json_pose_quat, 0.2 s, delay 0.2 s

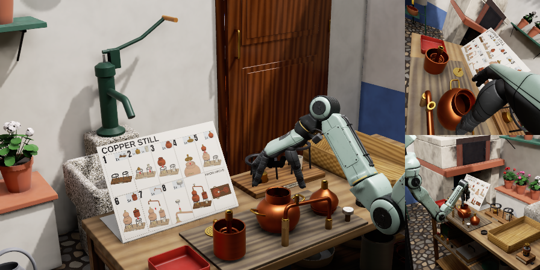R 332 491 1002, -1 0 -100, -8 100 0, 115, tips 19 -13 148, 30 125 149, 8 118 151, -13 48 80. Base. Camera -1153 192 1706, 88 32 -34, 33 -94 -3
{"arm": {"position": [0.332, 0.491, 1.002], "rotation": [0.003, 0.038, -0.999, -0.001], "gripper": 0.115, "thumb": [0.019, -0.013, 0.148], "index": [0.030, 0.125, 0.149], "middle": [0.008, 0.118, 0.151], "ring": [-0.013, 0.048, 0.080]}, "base": [0.000, 0.000, 0.000]}

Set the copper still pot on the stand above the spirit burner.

{"arm": {"position": [0.332, 0.491, 0.994], "gripper": 0.106, "thumb": [0.019, -0.007, 0.149], "index": [0.031, 0.118, 0.150], "middle": [0.008, 0.113, 0.150]}}
